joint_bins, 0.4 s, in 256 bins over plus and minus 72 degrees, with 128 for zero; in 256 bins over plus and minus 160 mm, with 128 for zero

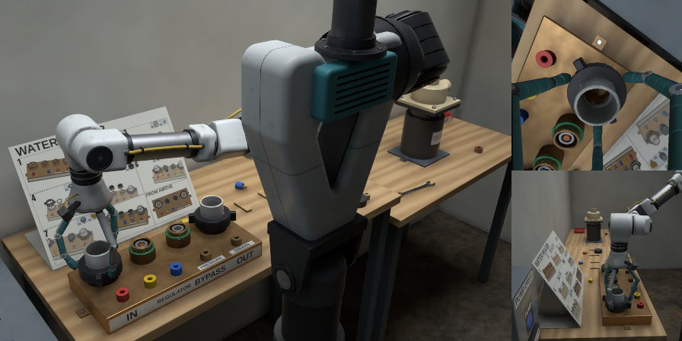R joints 52 0 -79 92 51 -100 82, 455 173 84, 1 0 -100, 100 4 1, 88, tips 0 -50 199, 45 25 200, -43 27 200. Torso joints 498. Base. Camera -442 513 787, 67 -58 -47, -65 -76 1

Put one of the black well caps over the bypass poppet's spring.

133 128 130 133 134 123 132 150 128 122 128 133 131 128 121 131 128 128 128 128 128
